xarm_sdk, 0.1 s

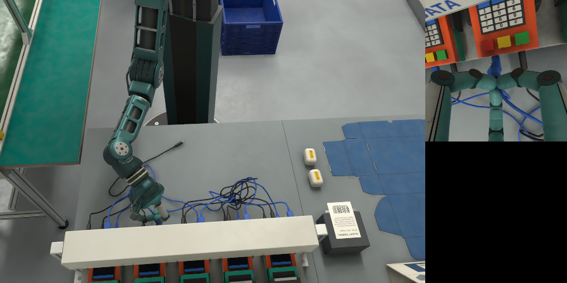R 592 189 80, 26 29 -92, -24 -90 -36, 2, tips 0 -9 135, 8 5 135, -9 5 137. Base. Camera 868 428 1086, -50 -15 -85, -35 94 4
arm.set_servo_cartesian([591.8, 188.7, 80.1, -158.7, -9.6, -18.9])
arm.set_gripper_position(14)
arm.move_thumb(0.0, -8.7, 134.9)
arm.move_index(8.4, 4.8, 135.3)
arm.move_middle(-9.0, 5.2, 136.6)
base.move(0.0, 0.0, 0.0)

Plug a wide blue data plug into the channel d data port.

arm.set_servo_cartesian([585.3, 181.3, 94.3, -158.2, -9.7, -19.3])
arm.set_gripper_position(0)
arm.move_thumb(0.0, -5.7, 133.3)
arm.move_index(2.1, 1.0, 131.1)
arm.move_middle(-1.2, 1.3, 131.2)
